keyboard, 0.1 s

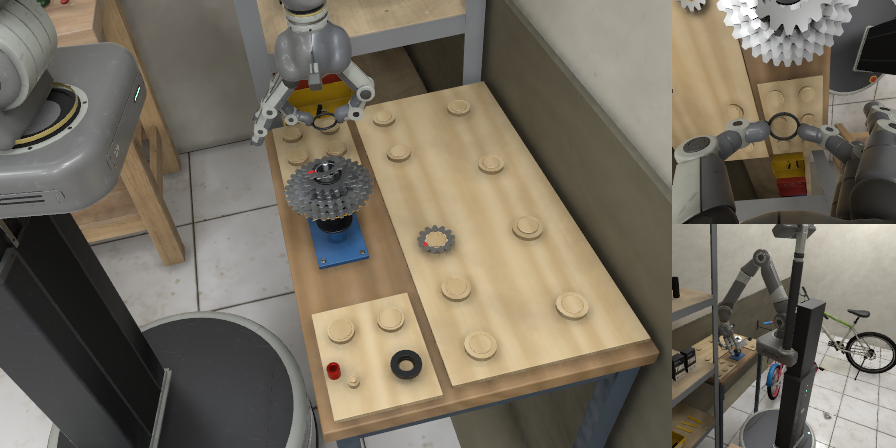R -89 634 827, 1 100 1, -100 1 -1, 33, tips 0 -29 158, 30 108 169, 0 27 160, -30 109 169. Base. Camera 1567, -8 73 68, 99 11 0

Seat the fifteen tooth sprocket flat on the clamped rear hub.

> d1 r12 s24 e6 x15
